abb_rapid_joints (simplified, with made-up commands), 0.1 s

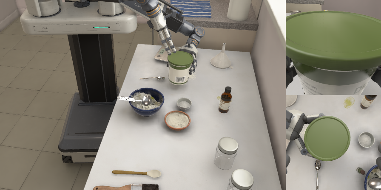R joints -58 97 177 14 -72 58, 370 449 259, 3 46 -89, 100 -3 1, 126, tips 0 -75 146, 12 74 147, -12 74 147. L joints 78 63 88 69 -97 -30, 351 507 111, 86 -44 -26, -46 -89 1, 95, tips 0 57 146, 12 -55 147, -12 -54 147. Torso joints 656. Camera 1469 314 872, -77 1 -64, 2 100 -1
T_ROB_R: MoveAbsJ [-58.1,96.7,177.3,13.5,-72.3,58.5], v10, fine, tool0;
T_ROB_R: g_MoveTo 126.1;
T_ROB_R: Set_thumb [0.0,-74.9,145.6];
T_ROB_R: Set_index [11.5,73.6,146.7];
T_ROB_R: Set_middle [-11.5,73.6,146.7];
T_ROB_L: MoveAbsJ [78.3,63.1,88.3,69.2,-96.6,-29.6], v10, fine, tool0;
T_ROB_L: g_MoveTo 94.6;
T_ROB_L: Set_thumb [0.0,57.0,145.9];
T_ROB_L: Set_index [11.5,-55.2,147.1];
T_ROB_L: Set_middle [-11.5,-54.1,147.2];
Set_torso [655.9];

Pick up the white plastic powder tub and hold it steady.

T_ROB_R: MoveAbsJ [-59.7,95.5,192.9,13.3,-71.6,59.6], v800, fine, tool0;
T_ROB_L: MoveAbsJ [77.7,63.0,85.2,68.3,-98.2,-30.3], v150, fine, tool0;
T_ROB_L: g_MoveTo 80.0;
T_ROB_L: Set_thumb [0.0,42.8,146.7];
T_ROB_L: Set_index [11.5,-42.7,147.8];
T_ROB_L: Set_middle [-11.5,-42.6,147.8];
